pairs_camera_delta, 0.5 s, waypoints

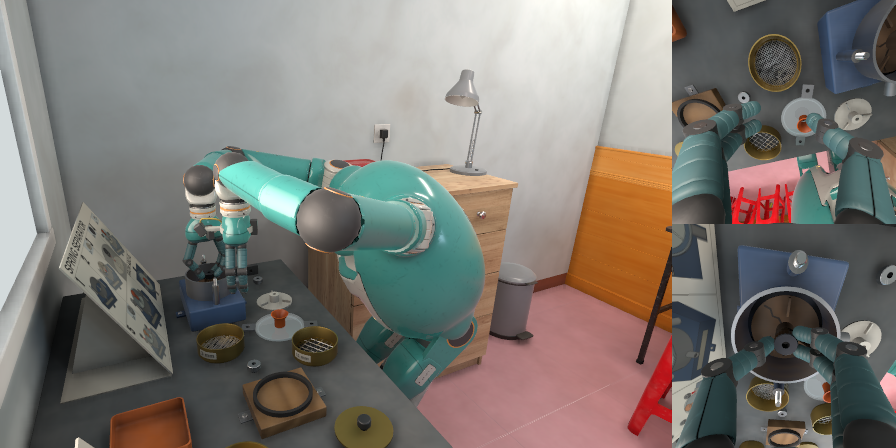R -321 120 1051, -2 95 33, 80 -18 57, 19, tips 0 -18 145, 12 18 146, -12 18 146. L -205 117 892, -2 95 33, -12 -32 94, 50, tips 0 34 145, 12 -33 146, -12 -33 147. Base. Camera 1348, 2 -95 -33

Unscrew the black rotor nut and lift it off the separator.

R: position x=+1 y=+0 z=-1 rotation rx=+0.7 ry=-27.4 rz=-9.4 grip=-14 thumb thumb_x=+0 thumb_y=+1 thumb_z=-1 index index_x=+0 index_y=-1 index_z=+0 middle middle_x=+0 middle_y=-1 middle_z=+0 | L: position x=+0 y=-1 z=+0 rotation rx=+0.0 ry=-0.1 rz=+0.1 grip=-1 thumb thumb_x=+0 thumb_y=+0 thumb_z=+0 index index_x=+0 index_y=-1 index_z=+0 middle middle_x=+0 middle_y=+0 middle_z=+0 | base forward=+0 left=+0 turn_left=+0.0
